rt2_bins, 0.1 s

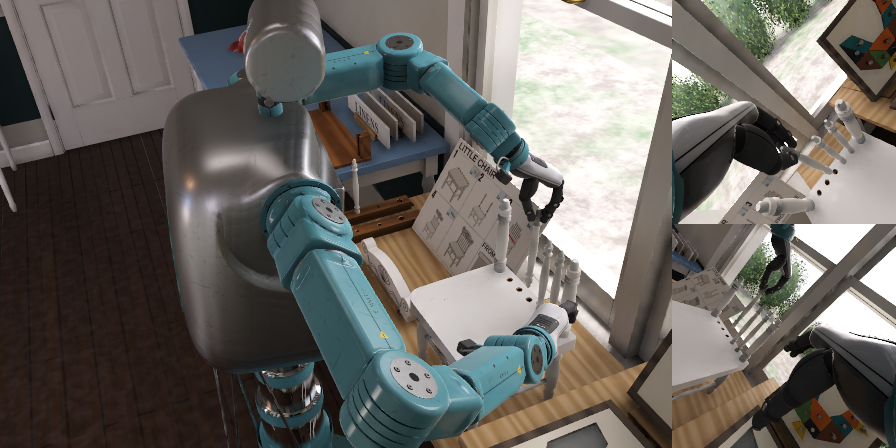R 416 -300 363, 34 25 -91, 73 54 42, 96, tips 15 -12 123, 21 106 124, 4 106 125. L 528 -36 423, 0 0 -100, -99 11 0, 6, tips 15 -35 124, 25 -55 125, 6 -58 125. Base. Camera -70 -994 1216, 16 79 -59, 97 -25 -7

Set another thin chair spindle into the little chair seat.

0 128 128 128 128 128 128 0 128 128 128 128 128 128 128 128 128 128 128 128 128 128 128 255 128 128 128 128 128 128 128 128 128 128 128 128
